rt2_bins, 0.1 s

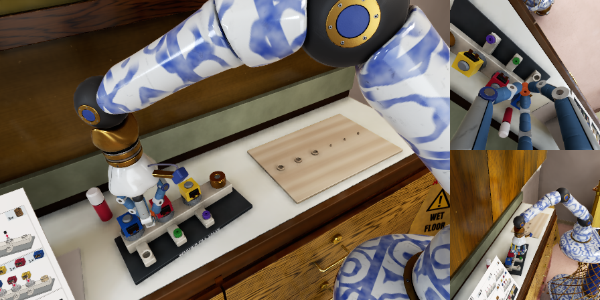R 567 197 137, 1 -1 -100, 7 100 -1, 12, tips 0 -14 146, 13 7 146, -12 7 146. Base. Camera 198 358 562, 53 -58 -62, -78 -61 -9

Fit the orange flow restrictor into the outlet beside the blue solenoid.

0 129 137 119 128 128 131 254 128 128 128 128 128 128 128 128 128 128 128 128
